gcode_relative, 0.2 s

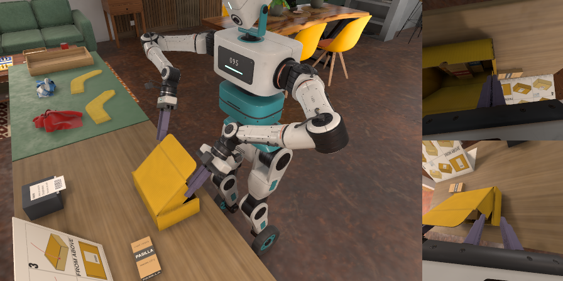R 451 -80 161, 48 37 -79, -14 -86 -49, 40. L 503 196 117, 72 -7 -69, 8 100 -1, 2. Base. Camera 805 728 818, -47 -63 -62, -80 60 0

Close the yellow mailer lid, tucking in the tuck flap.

T1 G91 G1 X-1.0 Y-4.3 Z9.8 A12.4 B6.8 C1.5 S40.0
T2 G91 G1 X0.0 Y0.0 Z0.0 A0.0 B0.0 C0.0 S0.2
